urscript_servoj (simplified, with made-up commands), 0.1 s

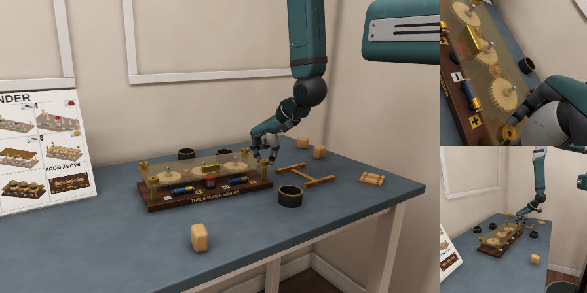R joints -11 68 122 -49 -12, 479 91 84, 8 -11 -99, 94 35 4, 9, tips 10 30 124, 15 62 125, 7 45 62. Torso joints 907. Base. Camera -186 591 385, 84 -45 -31, -48 -88 1
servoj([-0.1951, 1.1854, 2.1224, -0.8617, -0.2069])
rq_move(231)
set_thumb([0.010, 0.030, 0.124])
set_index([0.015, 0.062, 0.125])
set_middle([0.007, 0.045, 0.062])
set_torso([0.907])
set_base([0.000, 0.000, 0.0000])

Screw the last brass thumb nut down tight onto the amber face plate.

servoj([-0.1882, 1.1845, 2.1244, -0.8627, -0.1773])
rq_move(255)
set_thumb([0.018, 0.046, 0.119])
set_index([0.018, 0.047, 0.120])
set_base([0.000, 0.000, -0.0003])
